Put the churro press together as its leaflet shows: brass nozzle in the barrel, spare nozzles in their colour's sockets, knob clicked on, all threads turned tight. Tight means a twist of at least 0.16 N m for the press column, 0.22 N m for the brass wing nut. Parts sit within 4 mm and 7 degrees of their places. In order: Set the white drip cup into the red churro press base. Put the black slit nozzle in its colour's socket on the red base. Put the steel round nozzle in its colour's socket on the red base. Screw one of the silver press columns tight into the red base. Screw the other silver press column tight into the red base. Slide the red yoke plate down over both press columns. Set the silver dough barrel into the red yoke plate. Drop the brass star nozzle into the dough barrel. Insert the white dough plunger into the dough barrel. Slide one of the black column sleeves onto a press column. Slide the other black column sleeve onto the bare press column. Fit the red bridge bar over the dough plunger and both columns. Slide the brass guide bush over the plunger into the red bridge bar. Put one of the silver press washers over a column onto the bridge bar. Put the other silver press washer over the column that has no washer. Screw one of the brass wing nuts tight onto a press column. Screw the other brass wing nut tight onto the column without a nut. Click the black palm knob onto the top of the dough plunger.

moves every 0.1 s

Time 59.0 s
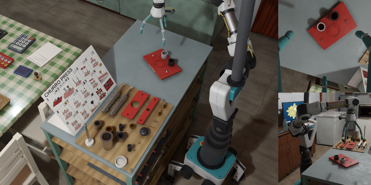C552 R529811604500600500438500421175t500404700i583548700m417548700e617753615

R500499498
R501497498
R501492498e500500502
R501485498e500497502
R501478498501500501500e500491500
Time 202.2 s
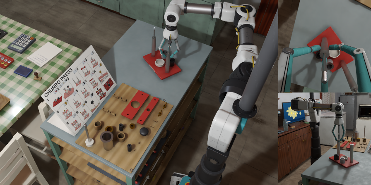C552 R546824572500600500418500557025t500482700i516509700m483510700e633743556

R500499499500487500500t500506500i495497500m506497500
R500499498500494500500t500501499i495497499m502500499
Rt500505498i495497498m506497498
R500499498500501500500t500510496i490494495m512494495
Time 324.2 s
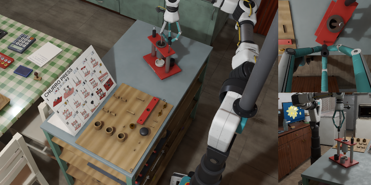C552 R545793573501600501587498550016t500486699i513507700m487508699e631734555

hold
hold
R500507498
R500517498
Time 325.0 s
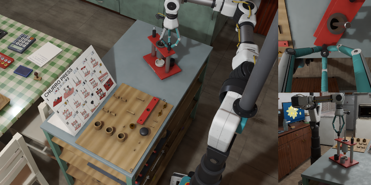C552 R545806573501600501587498549016t500486699i512507699m486508699e632738555

R500522498
R500514498
R500507498
hold
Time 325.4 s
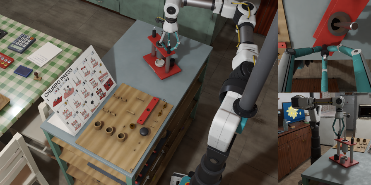C552 R545811573501600501587498550016t500486699i512507699m486508699e632739556

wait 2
Rt500505499i492495497m508496498
Rt500502499i497498499m503499499
Rt500499500i501500500m499500500
Rt500499500i501501500m499501500
Rt500498500i501501500m498501500
Rt500497500i502501500m498501500
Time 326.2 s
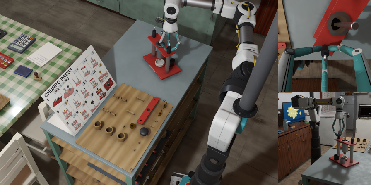C552 R545811573501600501587498550021t500484699i514509700m485509699e632739556

Rt500496500i503502500m497502500
Rt500497500i503502500m498501500
Rt500498500
hold
R501497498t500499500i501500500
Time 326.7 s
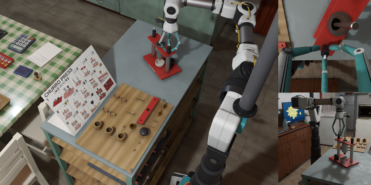C552 R545811573501600501587498550028t500480699i518511700m482511699e632739556

R501490498
R501481498
R500472499
R500467499t500497500i502501500m497501500e498490499
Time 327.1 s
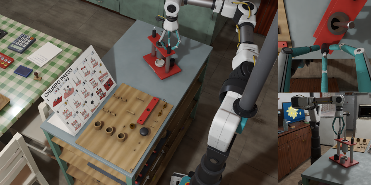C552 R545807573501600501587499549029t500479699i518511700m482511699e632739555

R499464498500503500500t500492500i507504500m493504500
R498464495500507500500t500487500i512507500m489507500
R492470486500513500500t500484500i514508500m486508500
R484480477500517500500t500484500i515508499m485508500
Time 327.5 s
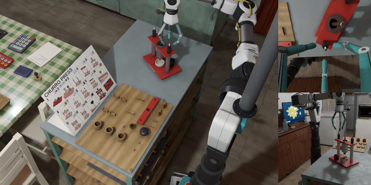C552 R544796572501600501590499544057t500464699i530517700m470517700e631735555

R475499465500519500500t500484500i515508499m485508500
R469515457500520500500t500488500i511507500m489507500
R466528452500520500500e473497502
R465533450500520501500
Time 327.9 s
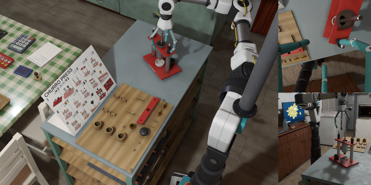C552 R535798560501600501597499523092t500447699i545526700m455526700e623733556

R467536449500519501500
R469537448499519501500
R473538447499519501500
R476538446499520501500
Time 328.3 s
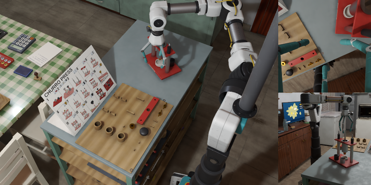C552 R525811544501600501600499502093t500447699i546527700m454527700e611733556

R481538444500520501500
R485537443500520501500e468505497
R489537441500519501500
R491536440499519501500
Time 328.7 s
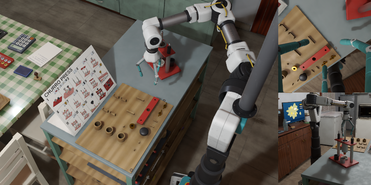C552 R518823526500600501598500480093t500447699i546527700m454527700e600735555

R494537440499519500500
R494537440499519500500
R495538444499519500500
R496538449500517501500
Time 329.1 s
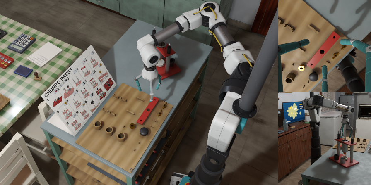C552 R516836507501600500591499460093t500447699i546527700m454527700e587738553

R497536463500512501500
R499532477e482514494
R500522489
R501511495
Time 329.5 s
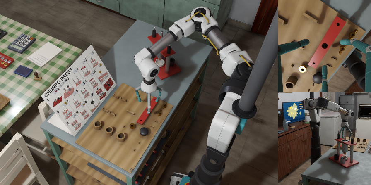C552 R515847498500600500587500450093t500447699i546527700m454527700e579743550

hold
hold
hold
hold
R500506499
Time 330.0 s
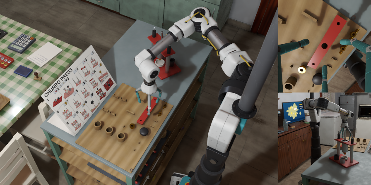C552 R515848497500600500587500450093t500447699i546527700m454527700e579743550

R500513499
R501522499
R501526499500501500500
R501525499
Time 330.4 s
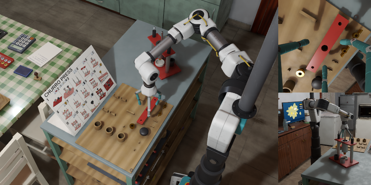C552 R515854498500600500587500450093t500447699i546527700m454527700e577746550

R501520499
R500511498
hold
R500501499
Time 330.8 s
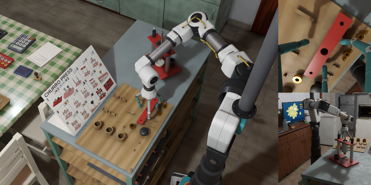C552 R515859498500600500586500449093t500447699i546527700m454527700e576749550

Rt500503500i498498500m502498500
Rt500505500i496497500m504497500
Rt500505500
Rt500505500i496498500m504498500
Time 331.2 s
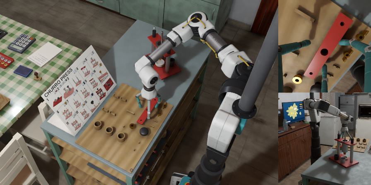C552 R515859498500600500586500449085t500452699i542524700m458524700e577749550

Rt500505500i496498500m504498500
Rt500505500i496498500m504498500
Rt500505500i496497500m504497500
Rt500505500i496497500m504497500
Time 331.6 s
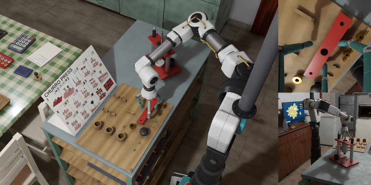C552 R515859498500600500586500449074t500458699i538522700m462523700e577749550

Rt500505500i500500499m504497500
Rt500505500i501501500m504497500
Rt500505500i502501500m504497500
Rt500505500m499500500
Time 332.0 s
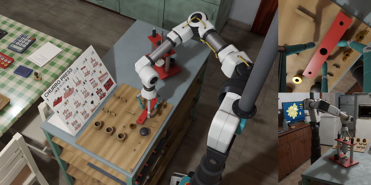C552 R515859498500600500586500449066t500465700i538522700m466520700e577749550

Rt500505500
Rt500505500m498501500
Rt500505500
Rt500505500
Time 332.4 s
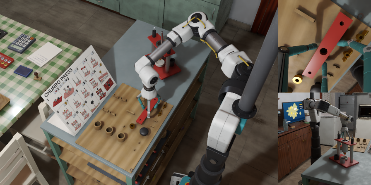C552 R515859498500600500586500449063t500472700i538522700m464521700e577749550

Rt500505500
Rt500501500i499499500m502499500
Rt500508497i488493498m512493497
Rt500516494i477487495m523487494
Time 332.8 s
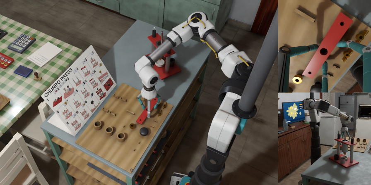C552 R515859498500600500586500449053t500475699i532521699m470519699e577749550

Rt500522492i473483493m526483492
Rt500523493i484484496m517484495
Rt500527492i491483497m511480496
Rt500525493i494482497m508479496
Ri494481496m507478496
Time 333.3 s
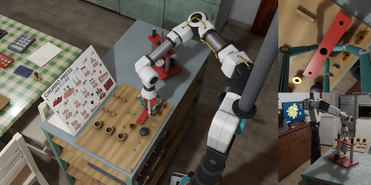C552 R515859498500600500586500449040t500475699i521518697m481518697e577749550

Ri495480497m506477496
hold
Ri496481497m505478496
Ri498481497m504477496
R500494498
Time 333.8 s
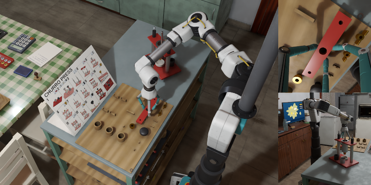C552 R515859498500600500586500449040t500473699i522516698m480516698e577749550

R500486498i499481497m502477496
R500475502500497500500i500481497m502478496
R500466509500493500500e514482505
R501459520500489500500
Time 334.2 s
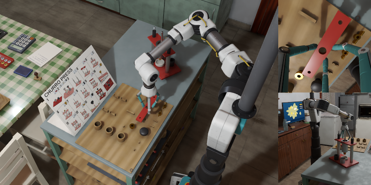C552 R515854499500600500588500452040t500472700i522515698m480515698e578746550

R501456534500487500500
R500455546500485500500
R500456553500484500500
R499457556500483500500
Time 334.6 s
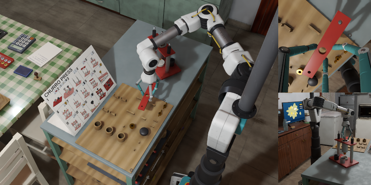C552 R515840512500600500594500466040t500472700i522515698m480515698e589740554

R500457557500483500500e534487507
R501457557500483500500
R502457556501483500500
R504457555501482500500t500529491i500481497m502479496
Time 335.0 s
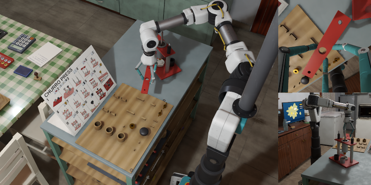C552 R515826531500600499599500485040t500472700i522515698m480515698e599736555

R506457555501482500500
R510457555500482500500
R513456554500483500500
R517457553501483500500e522490500
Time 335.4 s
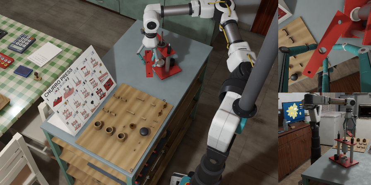C552 R518813549500600499600500505040t500472700i522515698m480515698e607734556

R519456552501483500500
R522457552501482500500
R524457551500482500500
R525457551500482500500
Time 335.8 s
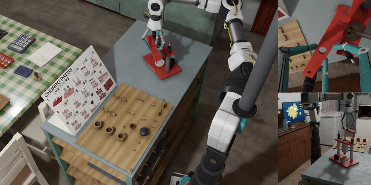C552 R525800567500600499597500524040t500472700i522515698m480515698e613731556

R526457550501483500500
R525462549501483500500
R524470547501483500500
R520486539501485499500
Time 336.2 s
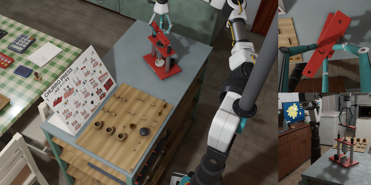C552 R533788584500600499591500542040t500472700i522515698m480515698e616729556

R514504526
R508514513
R504512504
hold
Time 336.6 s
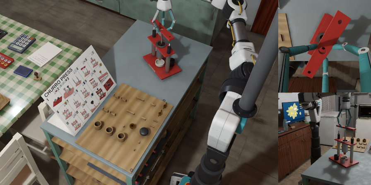C552 R537790591501600500587499550040t500472700i522515698m480515698e617731556

R501500498t500530490i500482497
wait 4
R500497497
hold
hold
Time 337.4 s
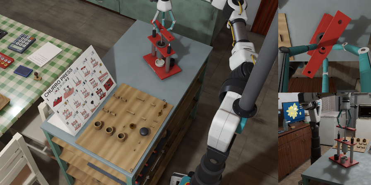C552 R537791591501600500587499550040t500472700i522515698m480515698e618731556

R501506498499500502500e503503501
R501514498498500503500e507507501
R503520499497500504500e510508501
R502519499497500504500e509510501
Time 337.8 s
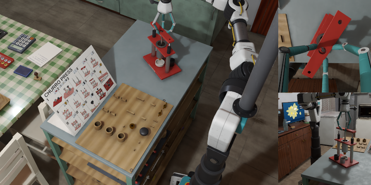C552 R537795591498600498587503550040t500472700i522515698m480515698e619732556

R502515499
R501510498
R500507498
R500505498
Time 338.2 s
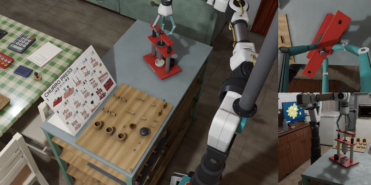C552 R537799591496600496587505550040t500473700i522515698m480515698e621734556

hold
hold
hold
R501499498
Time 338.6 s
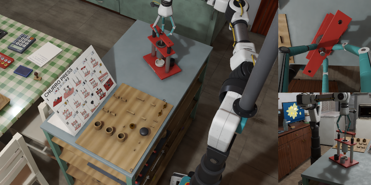C552 R537800591496600497587505550040t500472700i522515697m480515698e621734556

Ri501483498
hold
R501497498
R501495498
R500492498
R500490498
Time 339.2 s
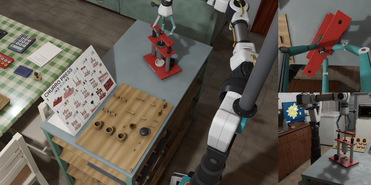C552 R537800591496600497587505550040t500473700i522515697m480515698e621734556

R500490498
hold
hold
hold
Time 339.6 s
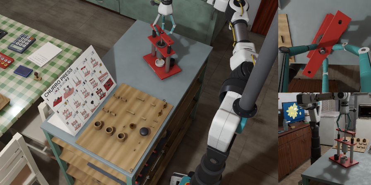C552 R537798591496600496587505550040t500473700i523515698m480515698e621734556

hold
R500501498
R500504498
R500506498
R501506498
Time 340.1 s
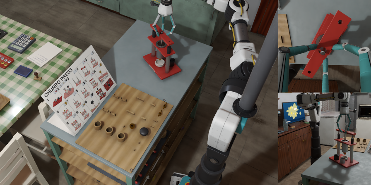C552 R537799591496600496587505550040t500473700i523515698m480515698e621734556

hold
R501503498
hold
hold
R501500499
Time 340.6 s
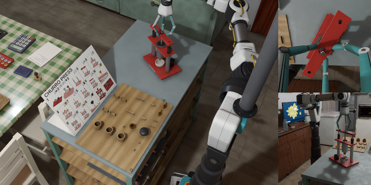C552 R536799591496600497587505550040t500473699i523515697m480515698e621734556

R501497499
R501494498
R501492498
hold
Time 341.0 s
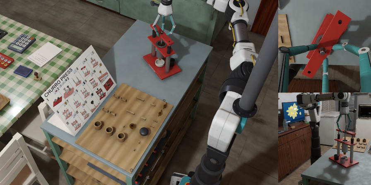C552 R537799591496600496587505550040t500472699i523515698m480515698e621734556

hold
hold
hold
R500500498
R500503498
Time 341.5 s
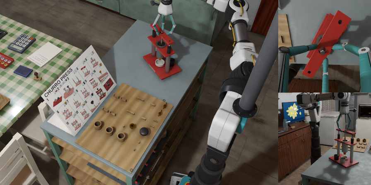C552 R537798591496600496587505550040t500472699i523515698m480515698e621734556

R501506498
R501506498
hold
hold
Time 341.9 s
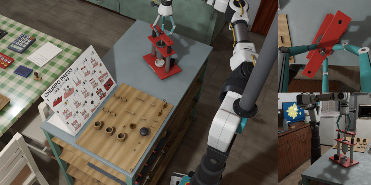C552 R537799591496600497587505550040t500473699i523515697m480515697e621735556

hold
R501500498
R501497498
R501494498
R501492498
hold
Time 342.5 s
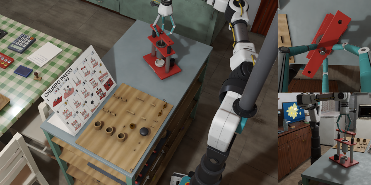C552 R537799591496600496587505550040t500472699i523515698m480515698e621734556

hold
hold
hold
R500500498
R500503498
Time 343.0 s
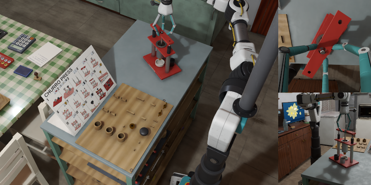C552 R537798591496600496587505550040t500472699i523515698m480515698e621734556

R501506498
R501506498
hold
hold
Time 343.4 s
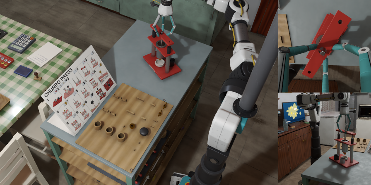C552 R537799591496600497587505550040t500473699i523515698m480515698e621735556

hold
R501499498
R501497498
R501496499
R502495499
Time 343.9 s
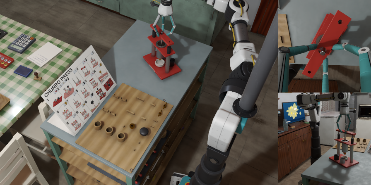C552 R537799591496600496587505550040t500472699i523515698m480515698e621735556

hold
hold
hold
hold
R500500498
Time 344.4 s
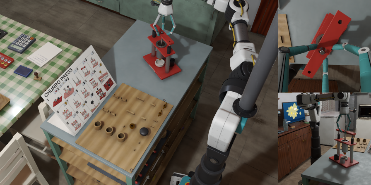C552 R537799591496600496587505550040t500472699i523515698m480515698e621735556

R501502498
R501503498
R501503498
hold
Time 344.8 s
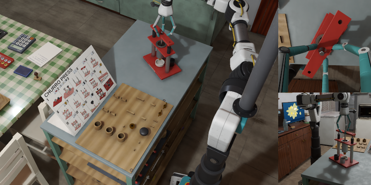C552 R537800591496600496587505550040t500472699i523515698m480515698e621735556

R500500498
hold
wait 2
R501502498
R501505498
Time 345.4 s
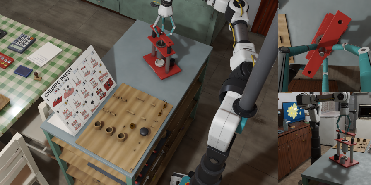C552 R537801591496600496587505550040t500472699i523515698m480515698e621735556

R501507498
R501505498
R500503498
R500501498
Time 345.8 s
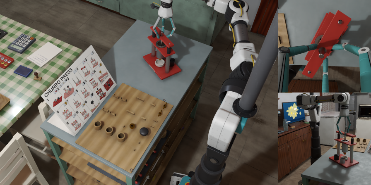C552 R537803591496600496587505550040t500472699i523515698m480515698e621736557

R500500498
R501500498
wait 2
R501499498
R501498497
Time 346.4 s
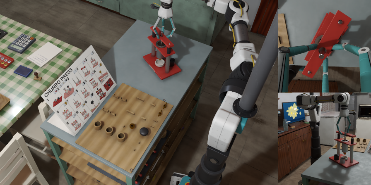C552 R537804591496600496587505550040t500472699i523515698m480515698e621736557

R501498498
hold
R500497499
hold
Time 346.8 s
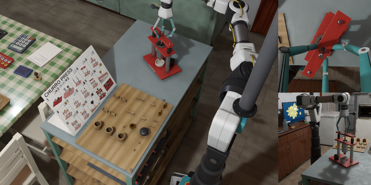C552 R537804591496600496587505550040t500472699i523515698m480515698e621736557

R499498499
R499498498
R500498497
hold
